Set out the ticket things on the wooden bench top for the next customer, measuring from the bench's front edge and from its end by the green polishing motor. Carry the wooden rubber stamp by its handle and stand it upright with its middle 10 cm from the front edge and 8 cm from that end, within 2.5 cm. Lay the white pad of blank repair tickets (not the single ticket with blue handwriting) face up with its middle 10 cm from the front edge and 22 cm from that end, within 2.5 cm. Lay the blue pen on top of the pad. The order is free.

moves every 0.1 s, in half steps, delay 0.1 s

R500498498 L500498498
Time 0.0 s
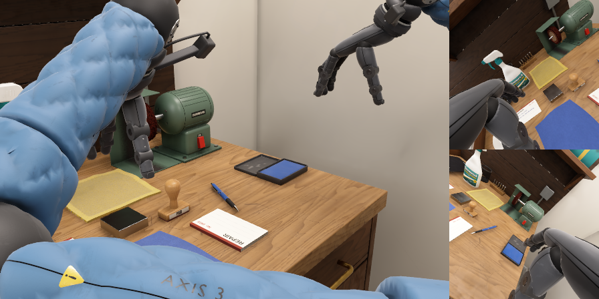C520 R561545452500600500427500568096t517487622i529606624m506607625r482607621e646531459 L465551389500600500573500432096t517513622i529394623m506393625r482393621e466535302

R488502496500498500500t500506502i499494501m500494500r501494500
R471508492500496500500t500511502i499489501m500488500r501488500 L502498498
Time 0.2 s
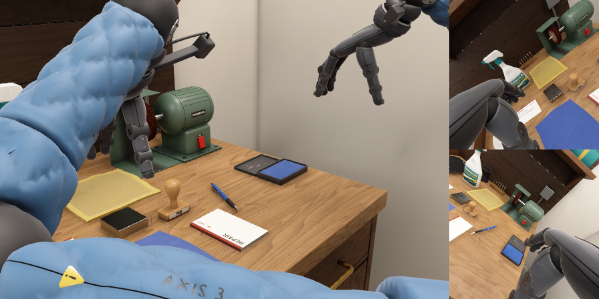C520 R560545451500600500427500568096t517488622i529605624m506606625r482606621e645531459 L465551389500600500573500432096t517513622i529394623m506393625r482393621e466535302

R447516488500494500500t500511501i499489501m500488500r501488500
R423524484500492500500t500512500i499488500m500488500r501489500
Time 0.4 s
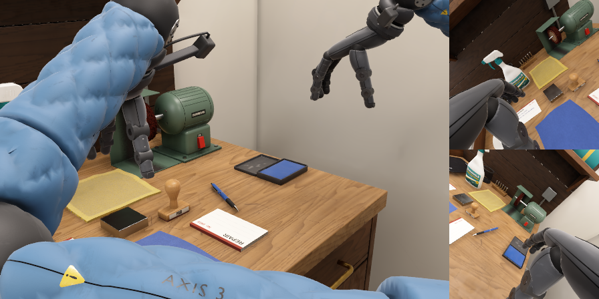C520 R554547451500600500425500566083t517497624i528596625m506597625r483596621e640531459 L465551389500600500573500432096t517513622i529394623m506393625r482393621e466535302

R408528480500490500500t500510500i499488500m500488500r501488500
R402530479502488502500t500512500i499489500m500488500r501488500
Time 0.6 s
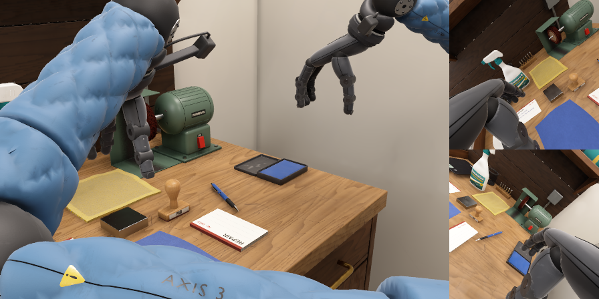C520 R544551449501600499423501563070t517503624i527589625m506590625r484590621e631531460 L465551389500600500573500432096t517513622i529394623m506393625r482393621e466535302

R402532479502488502500t500512500i499490500m500488500r501488500
R404532482500488500500t500506500i500499500m500499500r500495500
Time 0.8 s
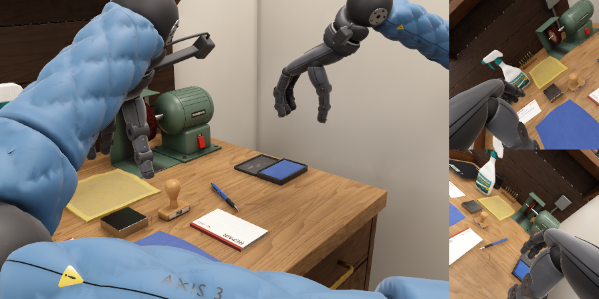C520 R533554447500600500420500560056t517510624i527583625m506583625r484583621e622532460 L465551389500600500573500432096t517513622i529394623m506393625r482393621e466535302

R402530481500488500500t500514499i499493500m500498500r500496500
R402530481502488502500t500502500i500497500m500497500
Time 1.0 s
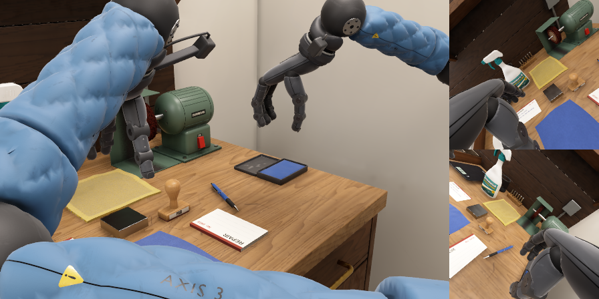C520 R522558445501600499417501556052t517514624i527581625m506583625r484580621e612533458 L465551389500600500573500432096t517513622i529394623m506393625r482393621e466535302

R402532481502488502500t500504500i500496500m500496500
R402532481500488502500t501512498i499491499m500492499
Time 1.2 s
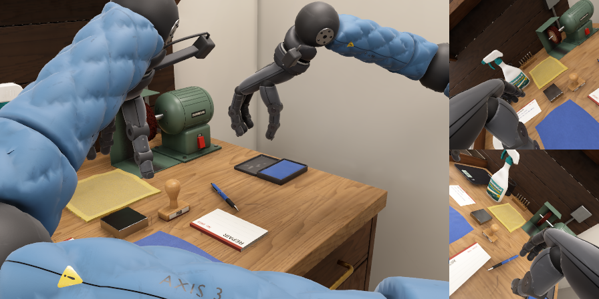C520 R511562443501600500415501552045t517517624i526578625m506579625r485579621e603535456 L465551389500600500573500432096t517513622i529394623m506393625r482393621e466535302

R402532481500488502500t500498500i500501500m500499500
R402530481502488502500i500502500
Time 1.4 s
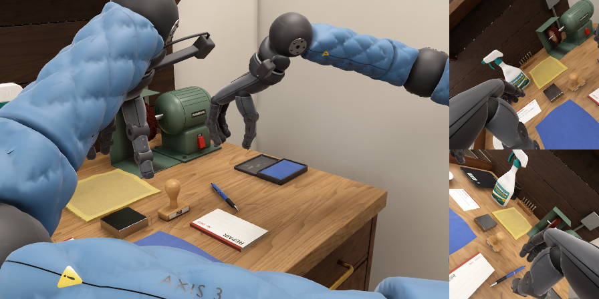C520 R500566441501600499412501548035t518524623i526573624m506576624r485579621e594536452 L465551389500600500573500432096t517513622i529394623m506393625r482393621e466535302

R406530482502488502500
R412528483502488502500
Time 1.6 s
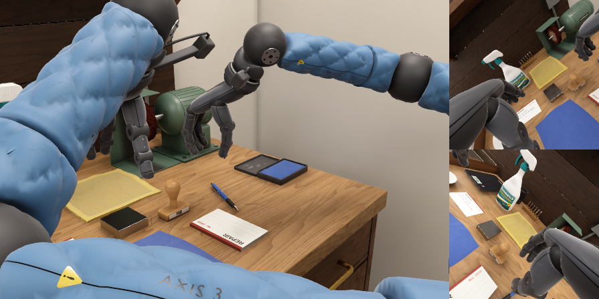C520 R489570439501600500410501544045t517517624i526578625m506578625r485579621e586538447 L465551389500600500573500432096t517513622i529394623m506393625r482393621e466535302

R427520487500490502500
R451514491500494502500
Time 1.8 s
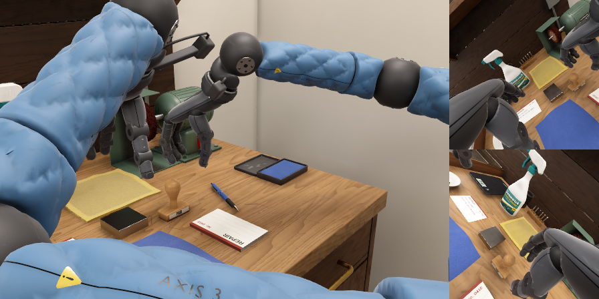C520 R480572438501600500409501540046t517516624i526578625m506578625r485579621e579539442 L465551389500600500573500432096t517513622i529394623m506393625r482393621e466535302

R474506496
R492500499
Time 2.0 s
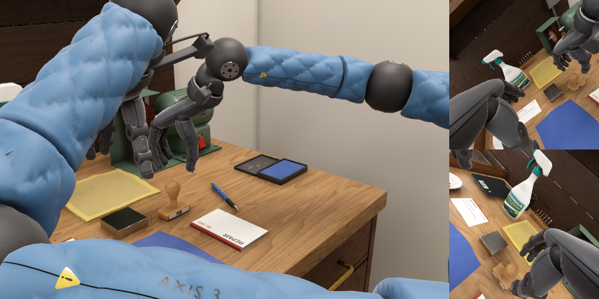C520 R477574437501600500408501540046t517515624i526578625m506578625r485579621e576539439 L465551389500600500573500432096t517513622i529394623m506393625r482393621e466535302

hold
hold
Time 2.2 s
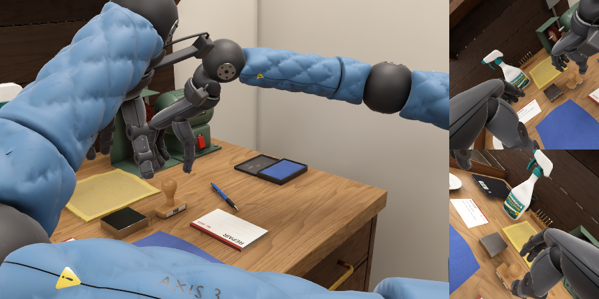C520 R476574437501600500408501539046t517515624i526578625m506578625r485579621e576539439 L465551389500600500573500432096t517513622i529394623m506393625r482393621e466535302

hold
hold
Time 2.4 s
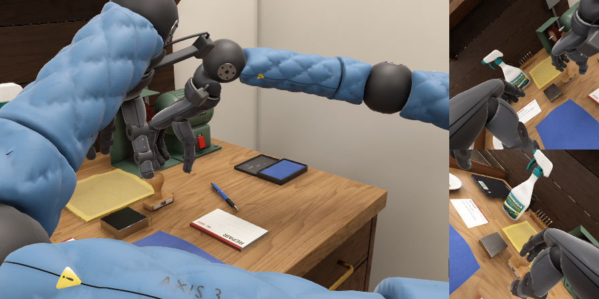C520 R476574437500600500408500540046t517515624i526578625m506578625r485579621e576539439 L465551389500600500573500432096t517513622i529394623m506393625r482393621e466535302

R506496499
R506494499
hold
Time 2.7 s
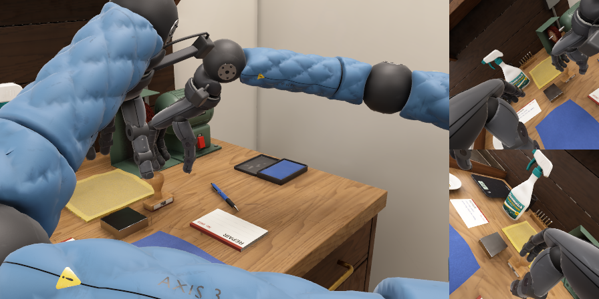C520 R477573437500600500408500540046t517515624i526578625m506578625r485579621e576539439 L465551389500600500573500432096t517513622i529394623m506393625r482393621e466535302

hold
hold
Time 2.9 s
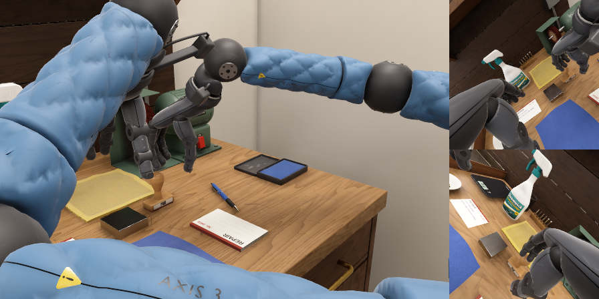C520 R477573437500600500408500540046t517515624i526578625m506578625r485579621e576539439 L465551389500600500573500432096t517513622i529394623m506393625r482393621e466535302

R492496511
R480498523
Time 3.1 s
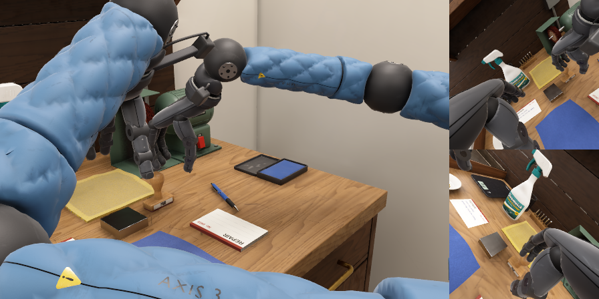C520 R476573438500600500408500540046t517515624i526578625m506578625r485579621e575539439 L465551389500600500573500432096t517513622i529394623m506393625r482393621e466535302

R466500535
R459508542
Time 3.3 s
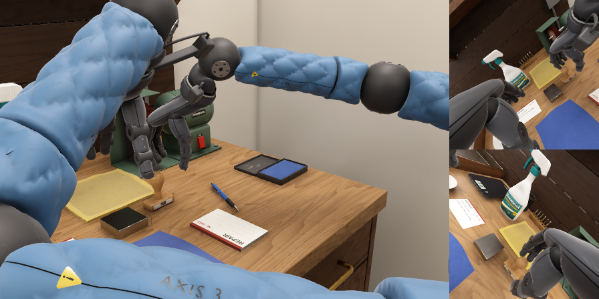C520 R472573442501600500408501540046t517515624i526578625m506578625r485579621e572539435 L465551389500600500573500432096t517513622i529394623m506393625r482393621e466535302

R471536532
R487564516
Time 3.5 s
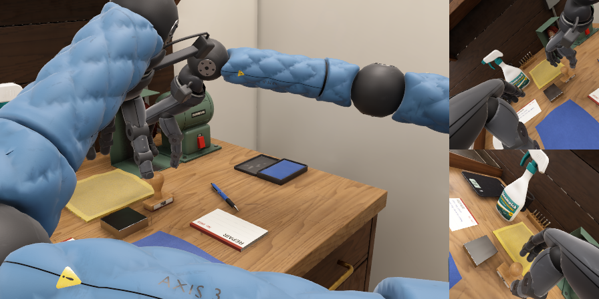C520 R468577446501600499408501539046t517515624i526578625m506578625r485579621e568540430 L465551389500600500573500432096t517513622i529394623m506393625r482393621e466535302

R497568508
R502556502
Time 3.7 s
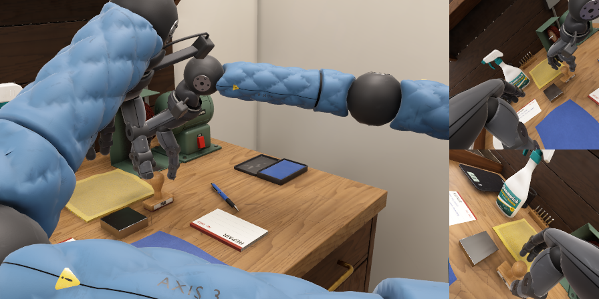C520 R467585447501600500408501540046t517515624i526578625m506578625r485579621e567544430 L465551389500600500573500432096t517513622i529394623m506393625r482393621e466535302

R504536499
R504520499
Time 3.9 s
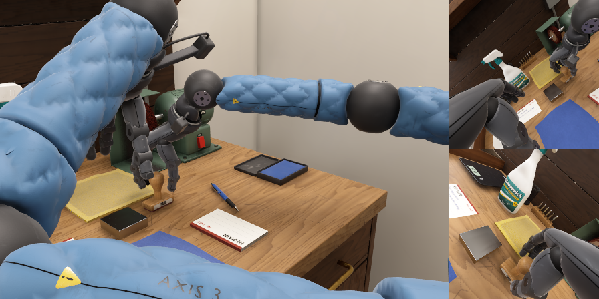C520 R467590447501600500408501540046t517515624i526578625m506578625r485579621e567546430 L465551389500600500573500432096t517513622i529394623m506393625r482393621e466535302

R504508499
hold
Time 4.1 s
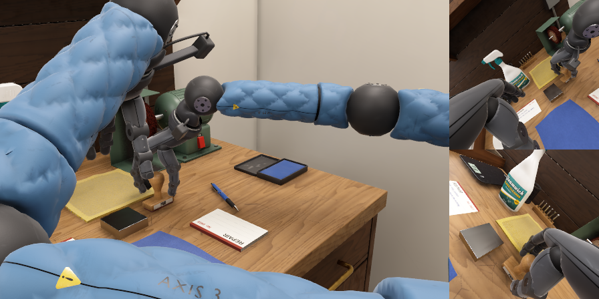C520 R467591447500600500408500540046t517515624i526578625m506578625r485579621e567547430 L465551389500600500573500432096t517513622i529394623m506393625r482393621e466535302

hold
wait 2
R507496497
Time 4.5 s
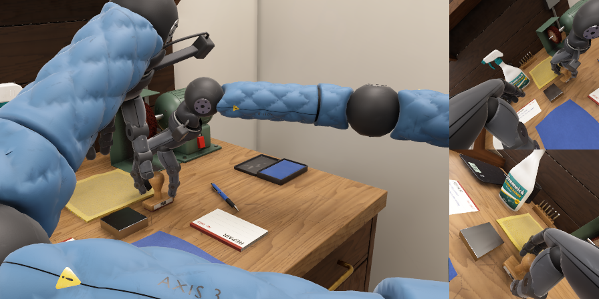C520 R467591447500600500408500540046t517515624i526578625m506578625r485579621e567547430 L465551389500600500573500432096t517513622i529394623m506393625r482393621e466535302

hold
hold
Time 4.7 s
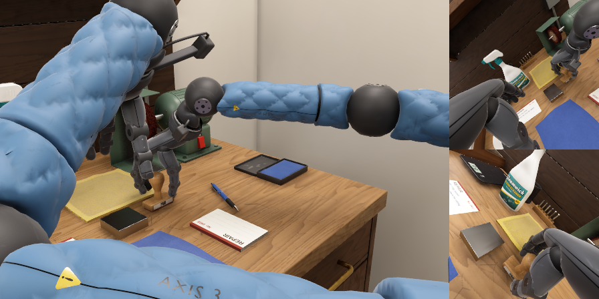C520 R467591447500600500408500540046t517515624i526578625m506578625r485579621e568547431 L465551389500600500573500432096t517513622i529394623m506393625r482393621e466535302

hold
Rt500505500i500495500m500495500r500495500
hold
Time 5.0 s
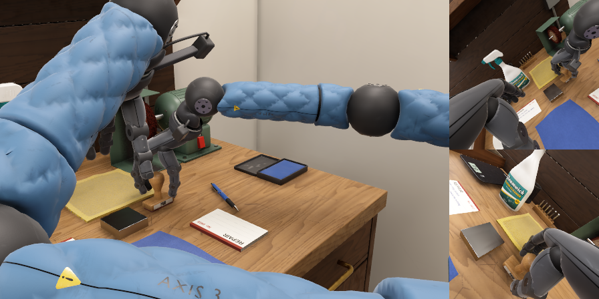C520 R467591447500600500408500540045t517516624i526577625m506578625r485578621e568547431 L465551389500600500573500432096t517513622i529394623m506393625r482393621e466535302

Rt500505500i500495500m500495500r500495500
Rt500504500i500495500m500495500r500495500
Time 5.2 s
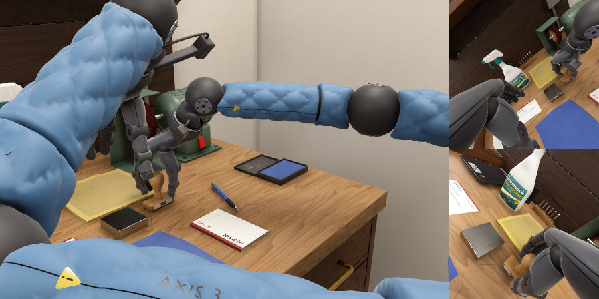C520 R467591447500600500408500540037t517520624i526574625m506574625r485574621e568547431 L465551389500600500573500432096t517513622i529394623m506393625r482393621e466535302

Rt500504500i500495500m500495500r500495500
Rt500504500i500495500m500495500r500495500
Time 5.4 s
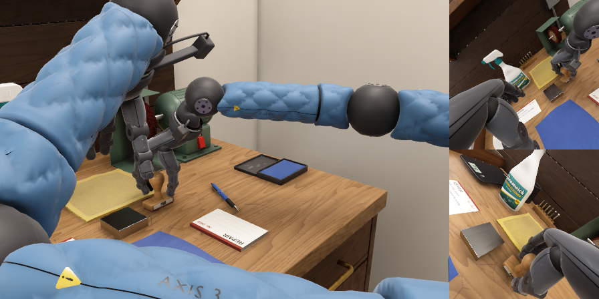C520 R467591447500600500408500540033t517522624i526571625m506571625r485571621e568547431 L465551389500600500573500432096t517513622i529394623m506393625r482393621e466535302

Rt500504500i499495500m500495500r500494500
Rt500504500i499495500m500495500r500494500
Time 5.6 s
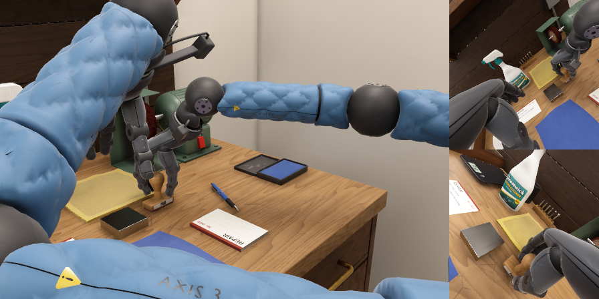C520 R467591447500600500408500540027t517524624i525568625m506568625r486568621e568547431 L465551389500600500573500432096t517513622i529394623m506393625r482393621e466535302

Rt500504500i499495500m500495500r500494500
Rt500505500i499494500m500495500r501494500
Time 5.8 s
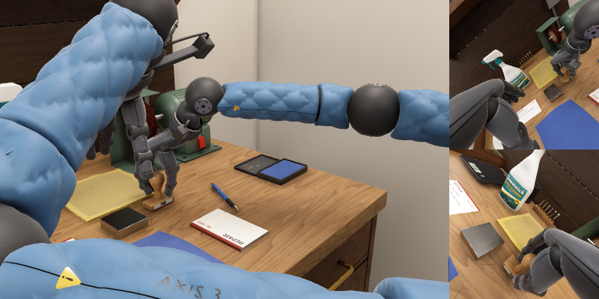C520 R467591447500600500408500540022t517526624i525565625m506565625r486564621e568547431 L465551389500600500573500432096t517513622i529394623m506393625r482393621e466535302

Rt500505500i499494500m500495500r501494500
Rt500505500i499494500m500495500r501494500
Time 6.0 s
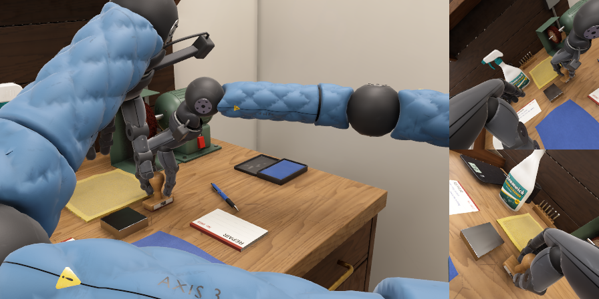C520 R467591447500600500408500540016t517529624i525561625m506562625r486561621e568547431 L465551389500600500573500432096t517513622i529394623m506393625r482393621e466535302

Rt500505500i499494500m500495500r501494500
Rt500505500i499494500m500494500r501494500
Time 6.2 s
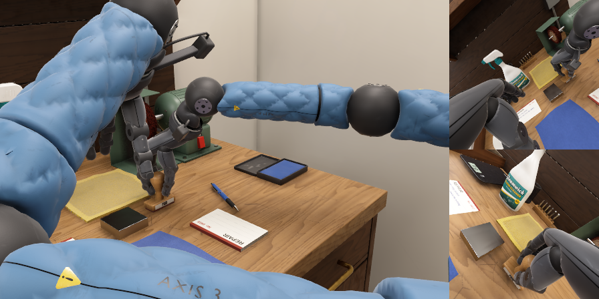C520 R467591447500600500408500540011t517531624i524558625m506559625r487557621e568547431 L465551389500600500573500432096t517513622i529394623m506393625r482393621e466535302

Rt500501500m500494500r501494500
Rt500505499i500496499m500499499
